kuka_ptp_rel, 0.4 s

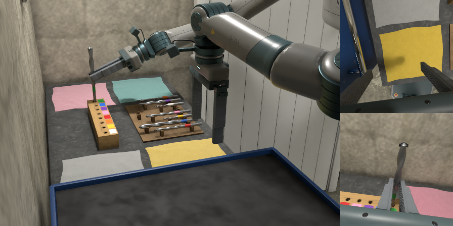R joints 47 31 -61 80 1 -31 58, 866 -173 941, 90 24 -37, 25 -97 0, 16. L joints 54 47 -60 115 69 -101 74, 531 263 954, 0 0 -100, 25 -97 0, 128. Torso joints 816. Camera 656 1120 1378, -4 -91 -41, -100 4 -1

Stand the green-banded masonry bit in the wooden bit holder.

R: PTP_REL {A1 -0.88, A2 -0.55, A3 0.54, A4 -1.19, A5 -1.08, A6 1.08, A7 0.16}
R: GRIP(0.0)
